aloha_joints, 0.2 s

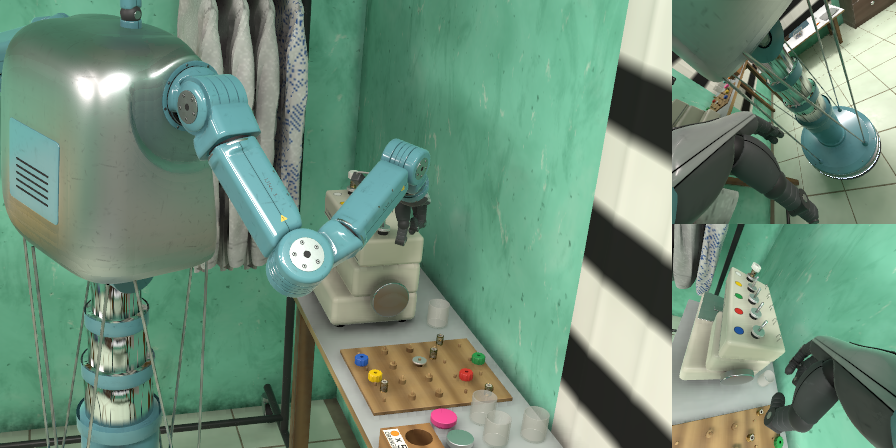R joints 0 45 18 119 60 -81 -11, 406 -385 995, 0 1 -100, 93 37 1, 19, tips 16 23 107, 17 71 107, 6 43 74. L joints -32 75 -25 132 65 -38 -59, 128 261 829, 0 9 -100, 8 99 9, 96, tips 15 12 123, 21 -106 124, 4 -106 125. Torso joints 382. Base. Camera -889 -1500 1752, 64 65 -40, 73 -68 6
[-0.554, 1.315, -0.439, 2.297, 1.127, -0.662, -1.034, 1.00, 0.015, 0.012, 0.123, 0.021, -0.106, 0.124, 0.004, -0.106, 0.125, 0.004, 0.789, 0.313, 2.072, 1.042, -1.421, -0.185, 0.20, 0.016, 0.023, 0.107, 0.017, 0.071, 0.107, 0.006, 0.043, 0.074, 0.382, 0.000, 0.000, 0.000]

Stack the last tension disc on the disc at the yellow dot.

[-0.552, 1.313, -0.439, 2.297, 1.128, -0.664, -1.034, 1.00, 0.015, 0.012, 0.123, 0.021, -0.106, 0.124, 0.004, -0.106, 0.125, -0.090, 0.760, 0.341, 1.942, 1.078, -1.306, -0.401, 0.20, 0.016, 0.023, 0.107, 0.017, 0.071, 0.107, 0.007, 0.043, 0.074, 0.382, 0.000, 0.000, 0.000]
